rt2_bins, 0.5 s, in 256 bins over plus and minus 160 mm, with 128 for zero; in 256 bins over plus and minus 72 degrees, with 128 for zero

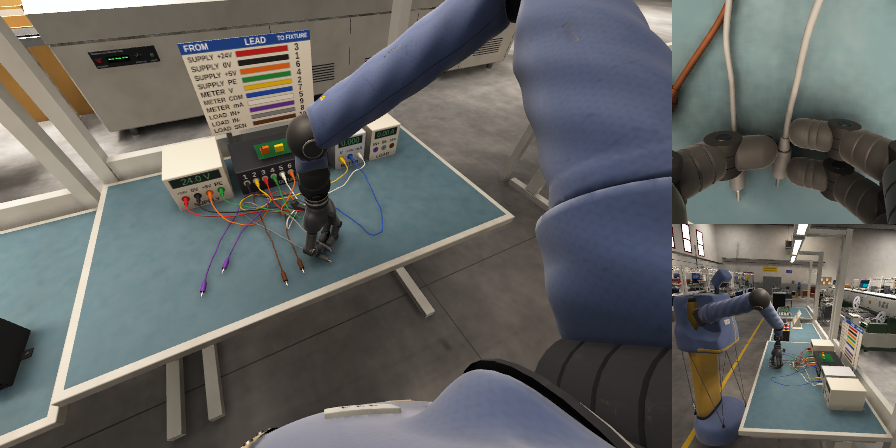R 602 -109 7, -5 -4 -100, 70 -72 0, 6, tips 0 -16 159, 15 12 161, -15 13 161. Base. Head -15 48. Camera 133 -25 639, 64 -17 -75, -26 -97 0

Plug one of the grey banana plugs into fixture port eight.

0 128 128 128 128 128 128 255 128 145 119 128 118 121 128 114 121 128 128 128 128 128
